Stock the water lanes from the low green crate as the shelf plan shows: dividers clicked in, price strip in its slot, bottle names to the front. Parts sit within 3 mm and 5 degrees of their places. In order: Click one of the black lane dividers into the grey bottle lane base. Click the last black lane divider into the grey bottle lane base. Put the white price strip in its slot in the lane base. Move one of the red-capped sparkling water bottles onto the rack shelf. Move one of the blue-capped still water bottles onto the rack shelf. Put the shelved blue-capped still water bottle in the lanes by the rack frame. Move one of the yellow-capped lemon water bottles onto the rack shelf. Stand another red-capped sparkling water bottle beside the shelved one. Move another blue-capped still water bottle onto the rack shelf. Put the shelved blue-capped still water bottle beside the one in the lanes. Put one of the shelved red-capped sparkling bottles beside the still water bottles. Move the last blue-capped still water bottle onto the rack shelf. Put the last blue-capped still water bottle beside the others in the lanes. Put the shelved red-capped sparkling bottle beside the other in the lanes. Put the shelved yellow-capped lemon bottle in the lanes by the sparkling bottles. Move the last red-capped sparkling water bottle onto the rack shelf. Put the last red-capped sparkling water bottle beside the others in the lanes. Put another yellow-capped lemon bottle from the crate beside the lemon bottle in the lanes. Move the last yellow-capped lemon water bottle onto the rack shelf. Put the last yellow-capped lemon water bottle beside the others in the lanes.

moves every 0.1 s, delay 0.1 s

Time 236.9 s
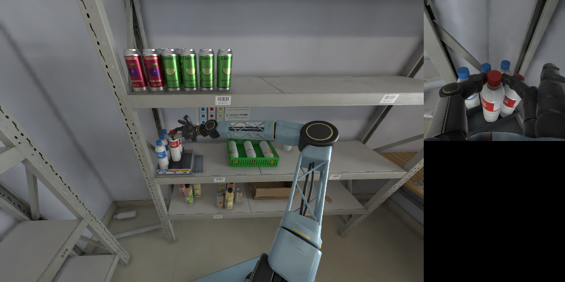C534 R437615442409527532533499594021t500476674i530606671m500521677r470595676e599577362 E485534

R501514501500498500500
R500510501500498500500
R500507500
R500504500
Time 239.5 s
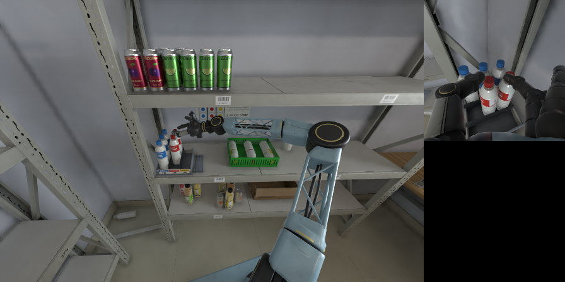C534 R448608443410528533534499594038t500468676i530622660m500530678r470621661e604575357 E485534

R554498509500506499500i500502498r500502498
R555497509499506499500r500501499e530498472
R555497509499507499500r500503497e529500472
R556498510499507499500e527499471
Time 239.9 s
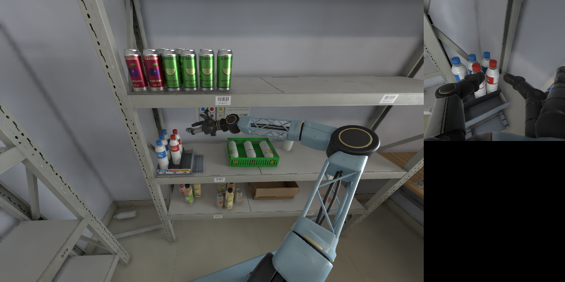C534 R470607447413529540542499591038t500468676i530624657m500530678r470622659e616573346 E485534

R555498509500506499500e523497471
R554497509500506499500e522497471
R554497509499507499500e520498472
R554497509499507499500e519499473
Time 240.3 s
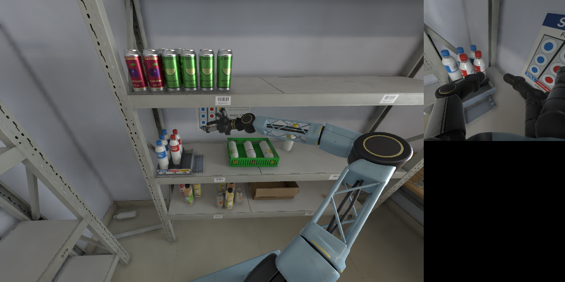C534 R493606450418530548551499586038t500468676i530624657m500530678r470622659e627572334 E485534

R555497510499507499500e517499473
R555498510499506499500e515499474
R555498509499506499500
R554497509500507499500
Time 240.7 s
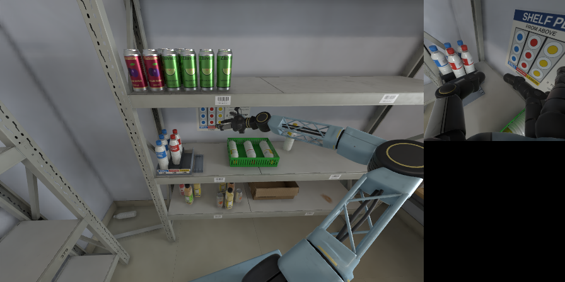C534 R516605454423532555558500581038t500468676i530625657m500530678r470622659e634572323 E485534

R555497509500507499500
R554497510499507499500
R555497510499507499500
R554497509499507499500
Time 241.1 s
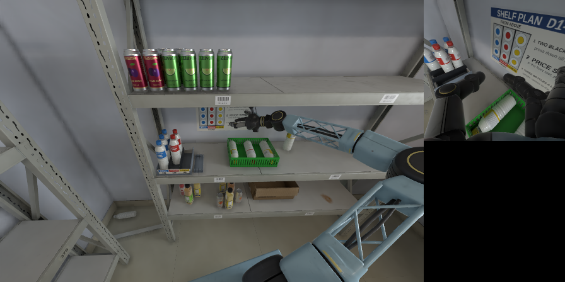C534 R539604458429533562566500575038t500468676i530625657m500530678r470622659e638572313 E485534

R555498509500507499500
R555498509500507499500e508503485
R554498510499507499500e507503487
R554497509499507499500
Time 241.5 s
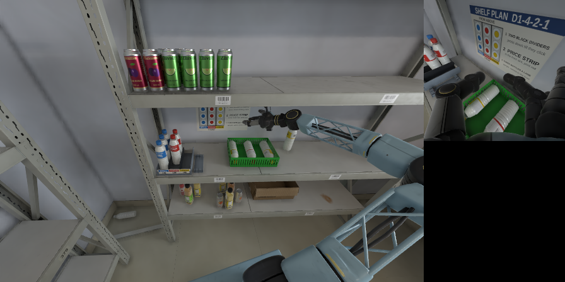C534 R562603462436534569573499568038t500468676i530625657m500530678r470622659e642572306 E485534

R554497510499507499500
R555498509500507499500
R555498509500507499500
R554498509499507499500
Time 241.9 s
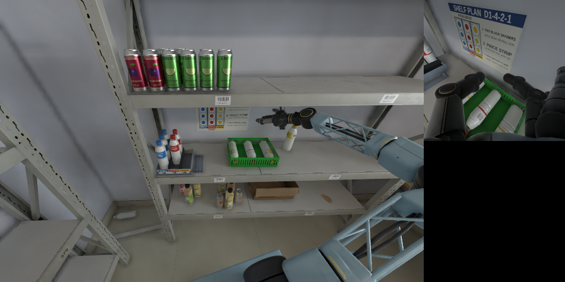C534 R584602466443536574579499561038t500468676i530625657m500530678r470622659e644573301 E485534

R554499510499509499500
R554501510500511499500
R554503509501513499500e502499492
R554505508502515500500e502499492
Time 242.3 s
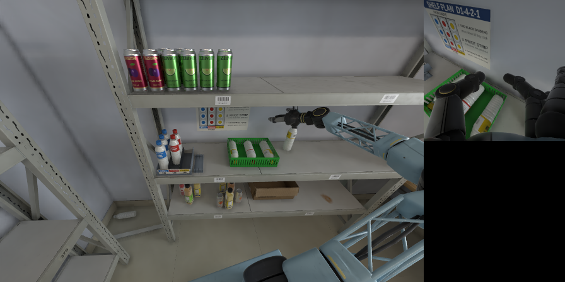C534 R607602470454537581586499550038t500468676i530625657m500530678r470622659e644572299 E485534

R552507508502516500500
R552508508502518500500
R552508509502519500500
R553509509503519500500
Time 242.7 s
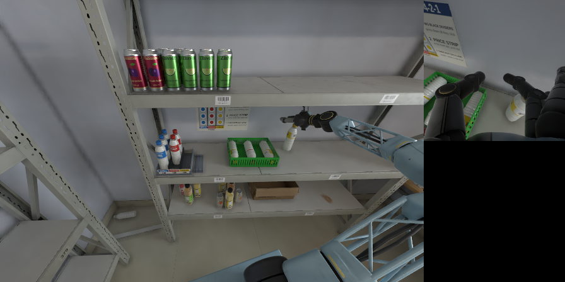C534 R627604474470535589594498533038t500468676i530625657m500530678r470622659e644571297 E485534

R553508509503519500500
R549508508502518501500
R530504505501512500500
R511502502
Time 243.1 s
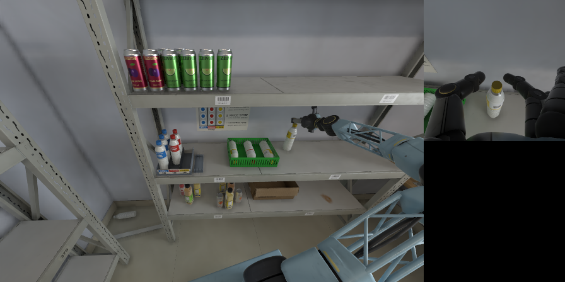C534 R651608478495531595600499506039t500468676i530625657m500530678r470622659e642567298 E485534

hold
R499500500500501500500
R499501501
R498509502502500500500
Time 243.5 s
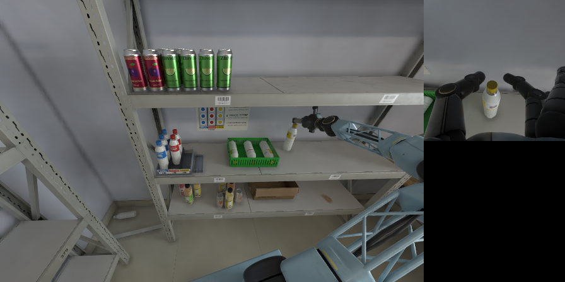C534 R652608478497531595600499504039t500468676i530625657m500530678r470622659e640566299 E485534

R498518504503500500500
R499525505504500501500
R498525506504500501500
R497524505505500500500
